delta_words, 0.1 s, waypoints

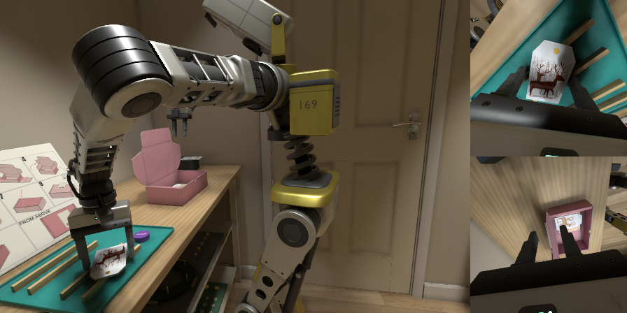R -272 104 1105, -5 98 -17, 96 0 -29, 40. L -302 310 463, 0 100 0, -92 0 -40, 79. Base. Camera 1141, -1 20 98, 100 6 0

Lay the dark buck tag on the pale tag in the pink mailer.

R right 1 cw 1 L up 1 ccw 1 close 4 B500500500
